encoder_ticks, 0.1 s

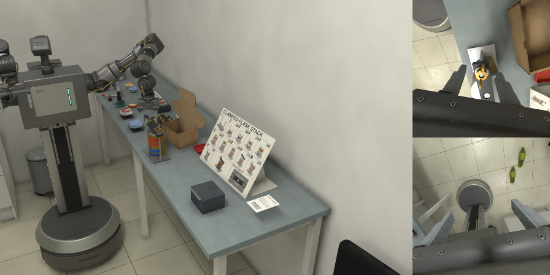R joints 142 30 -89 126 -84 53 -171, 342 -182 350, 0 0 -100, 0 -100 0, 110. L joints -26 128 27 122 -67 26 121, 407 435 183, 0 0 -100, 40 92 0, 56. Torso joints 698. Base. Camera 2197 -125 1039, -79 40 -46, 45 89 -1
3669,2395,1037,3476,1091,2648,98,110,1752,3500,2352,3434,1287,2338,3420,56,698,0,0,2048

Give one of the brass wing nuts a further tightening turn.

3669,2395,1037,3477,1091,2649,98,110,1753,3501,2352,3436,1287,2338,3422,16,698,0,0,2048
